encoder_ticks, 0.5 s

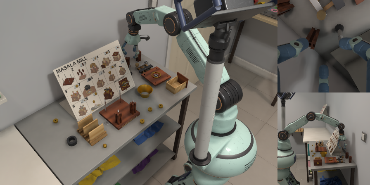R joints 8 46 64 1 58 -118, 654 -95 144, 12 -2 -99, -32 94 -5, 56, tips 0 -36 147, 31 18 146, -31 18 147. Torso joints 305. Base. Camera -310 814 1049, 51 -52 -68, -70 -71 2
2142,2568,2776,2060,2704,709,56,0,-36,147,31,18,146,-31,18,147,305,0,0,2048

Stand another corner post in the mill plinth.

2141,2702,2588,2055,2748,549,56,0,-36,147,31,18,146,-31,18,147,305,0,0,2048
